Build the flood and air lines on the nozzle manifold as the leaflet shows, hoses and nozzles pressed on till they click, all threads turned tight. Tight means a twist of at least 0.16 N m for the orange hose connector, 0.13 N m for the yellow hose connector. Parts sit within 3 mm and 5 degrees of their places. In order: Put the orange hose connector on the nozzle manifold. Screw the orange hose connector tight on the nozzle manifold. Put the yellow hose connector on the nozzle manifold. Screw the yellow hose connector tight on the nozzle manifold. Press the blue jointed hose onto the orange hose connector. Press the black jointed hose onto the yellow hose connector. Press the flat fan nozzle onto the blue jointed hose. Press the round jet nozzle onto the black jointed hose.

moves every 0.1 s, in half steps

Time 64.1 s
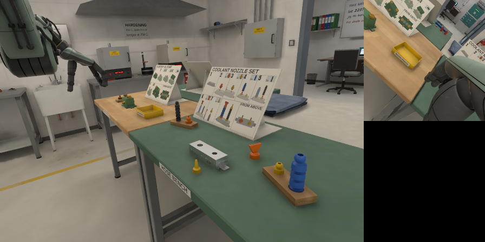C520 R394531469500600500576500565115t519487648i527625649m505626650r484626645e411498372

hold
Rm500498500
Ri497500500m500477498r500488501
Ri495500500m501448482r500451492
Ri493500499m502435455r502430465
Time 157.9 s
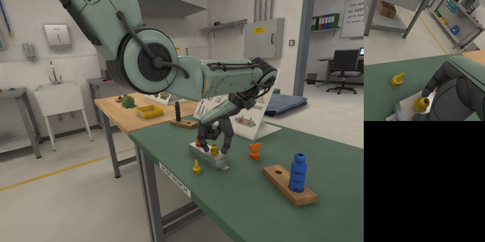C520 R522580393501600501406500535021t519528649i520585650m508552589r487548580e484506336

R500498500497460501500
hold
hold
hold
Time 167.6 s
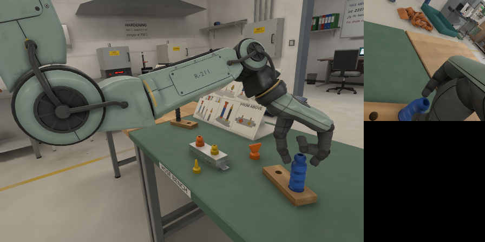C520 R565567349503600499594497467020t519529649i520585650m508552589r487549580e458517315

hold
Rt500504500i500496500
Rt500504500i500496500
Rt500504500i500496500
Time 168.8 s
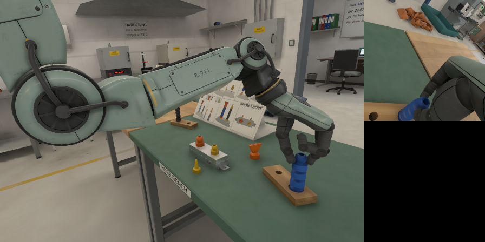C520 R565567349502600499594497467007t519537649i521576650m508553587r487549577e458517315

R500472500t501509498i501492498m500500496r500500497
R500464500t501510497i501490497m500500496r500501497
R500462500t501511497i501489497
R500468500t502512497i502489497m500500497r500501497
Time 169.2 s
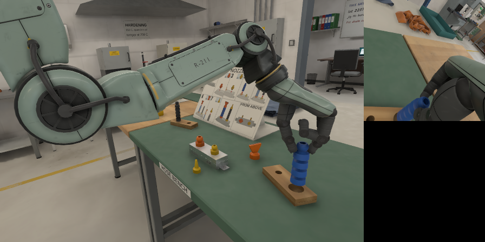C520 R565559349503600499594497467006t520538648i521575650m508553582r487549573e459517315

R500482500t502513497i502487497
Rt502514496i502487496m500500498r500501497
Ri502486496m500500498
Rt501516495i502485495m500501498r500501498
R496498503t502517495i503484495m500501498
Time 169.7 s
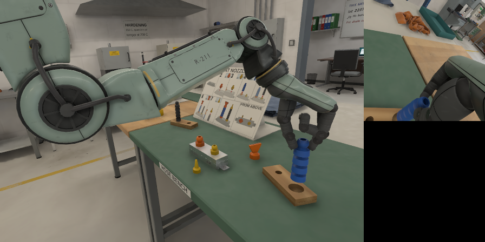C520 R565557349503600499594497467006t520539649i521575650m508553579r487551570e459517315

R481494520498496499500
R465490539498490499500i503483495m500500498r499501498
R449488558500486500500
R440484567502484501500
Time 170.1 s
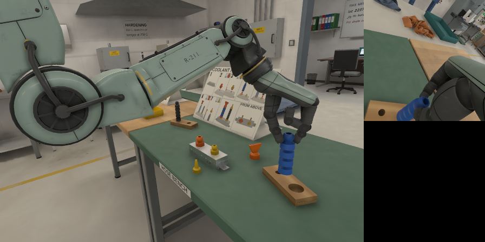C520 R558556357503600498596496473006t519539649i522575650m508554577r486552568e456518315

R439484570502482501500
R439484570499482502500
R437484569499482502500
R439484570502482501500
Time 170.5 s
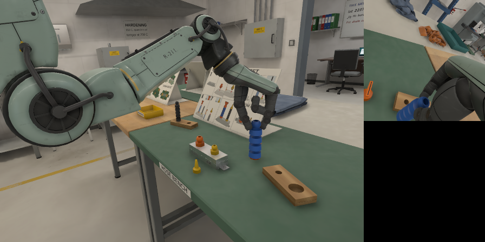C520 R546552371504600498599496484006t519539649i522575650m508554576r486552568e452518315

R439484570501482503500
R437482569501482503500
R438482572502482501500
R438484572502482501500t503518494m500500499
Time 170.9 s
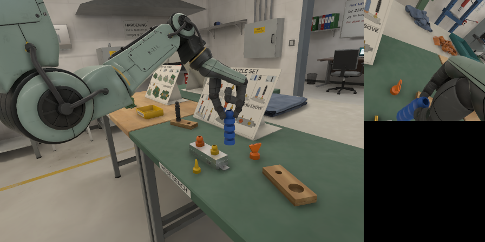C520 R530548388504600499600496499006t519539649i522575650m508554576r486552568e451518317

R438484572501482503500
R440484568501482503500
R445486562501484503500
R453486555501486503500
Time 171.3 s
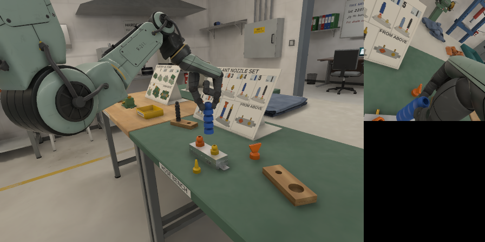C520 R517545403504600500599496512006t520539648i522575650m508554576r486552568e451517321

R464490540501488503500
R475492528502492501500
R488496514
R497498505
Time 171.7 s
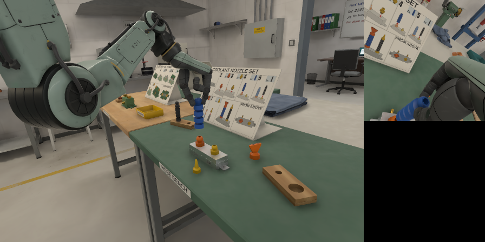C520 R511543410503600500598497518006t520539648i522575650m508554576r486552568e451517324

hold
Rt504517495i502483494
R501504498
R499520497
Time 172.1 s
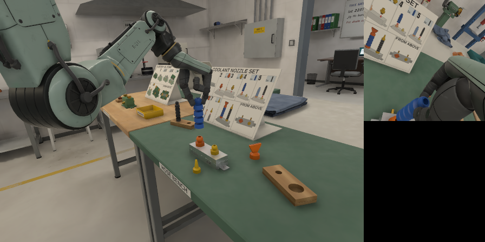C520 R511543410503600500598497518006t521539649i521575650m508554576r486552568e451517324

R499536497
R501542498
R500538500
R500528500
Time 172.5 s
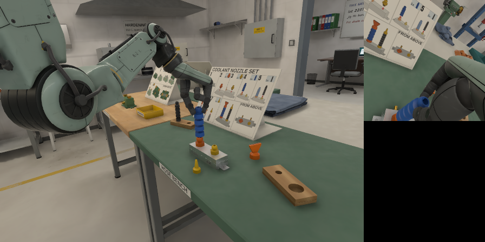C520 R511552410503600500598497518006t521539649i521575650m509554576r486552568e450517322

R500518500
R498516499
R498518499
R500518500t501517495
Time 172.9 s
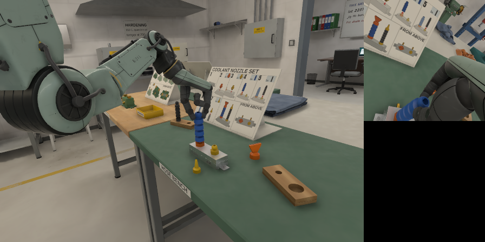C520 R511556410503600501598497518006t521539649i521575650m509554576r486552568e450517321

R501522498
R501530498
R501538498
R501538498t500511497i502489497m500500501
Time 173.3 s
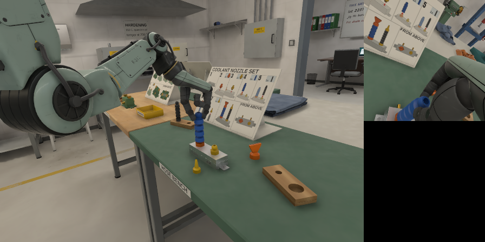C520 R511556410504600502598496518006t521539648i521575650m509554576r486552568e450517321

R501536498t500506499i501494499m500500503r501499502
R501524498i501495499m500499505r501498504
R501512498
R501502498i501494499m500499504r500499504
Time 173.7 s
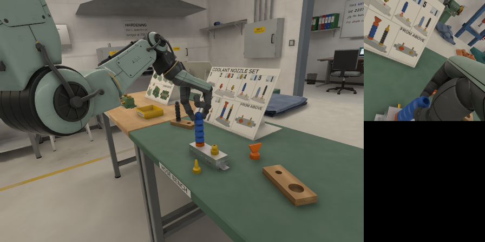C520 R511556410503600501598497518006t521539649i521575650m509553580r487550571e450518321

R501494498
R500492500
Rt499508498i501492498
hold
Rt499510497i501490497m500501499r500500499
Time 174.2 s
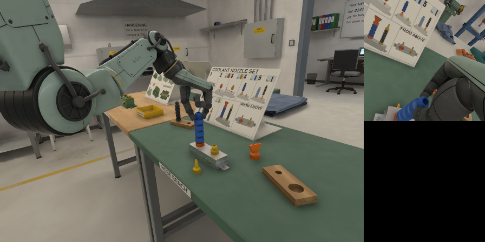C520 R511556410503600500598497518007t521538649i521575650m509553581r487550573e450518321

Rt500508498i501492498
R500496500t500503499i500498499m499500500
R501496498500498500500t500499500i500501500m500499501r500500501
Rr500500501
R500492500500498500500t500499500i500501500
R500472500500492500500i500501500
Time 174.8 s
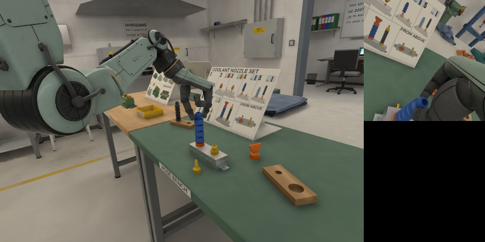C520 R511555409503600500598497519009t521536649i521577650m509552582r487550573e450517321

R500450504500484500500t500497500i500503500
R492452530500476500500t499493500i499506500m500500502r500499502
R483468561500472500500t499491500i499508500m500500503r500499504
R479488583498470499500i499505500r500499505
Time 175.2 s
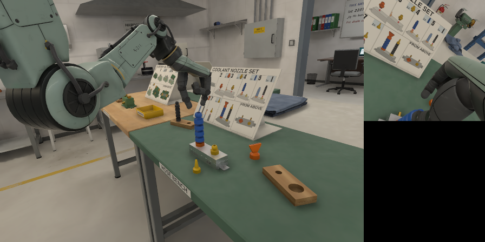C520 R509545416503600501593497536018t520530649i520583650m509552584r487549575e451517325

R478502594500468500500m499500503
R477508596502468501500m499500503r500500502
R476508593502470501500r500500501
R475508592502470501500m500500503r500500501
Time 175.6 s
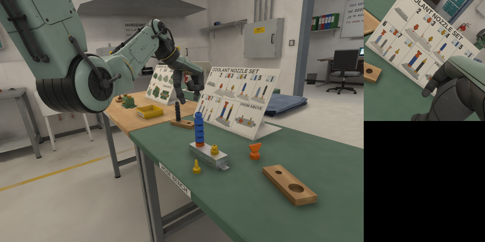C520 R504546437503600501582497557022t520527649i520585650m508552587r487549579e454514337

R476510595502468501500m500501502
R476510595502468501500m500501502
R475508597502468501500
R476508595502470501500
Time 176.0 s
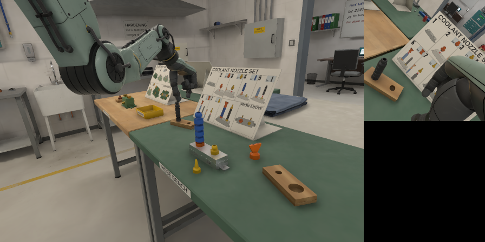C520 R499548456502600501568498573023t520527649i520585650m508552589r487549580e457508351

R478508594504470502500
R478508594504468502500
R476508593503470499500
R478508585503474499500
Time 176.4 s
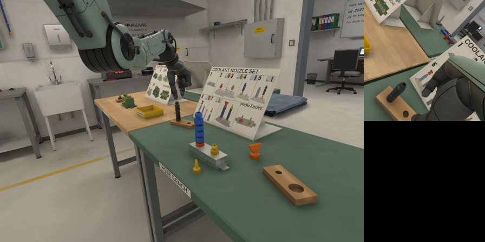C520 R494550477502600501549498587023t520527649i520585650m508552589r487549580e460498367

R481508571504476502500
R487506554504482502500
R491502536502488501500
R496500518502494501500
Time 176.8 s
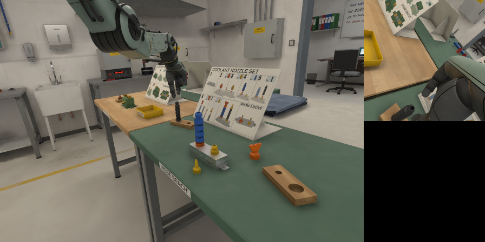C520 R490551492501600502534498594023t520527649i520585650m508552589r487549580e463487378

hold
R501502498
hold
hold
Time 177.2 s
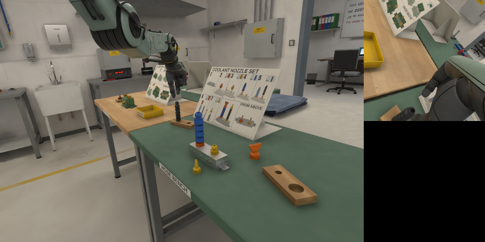C520 R490551493501600503533497594023t520527649i520585650m508552589r487549580e463487378

hold
R502524501
R502546501501500498500
R501552498
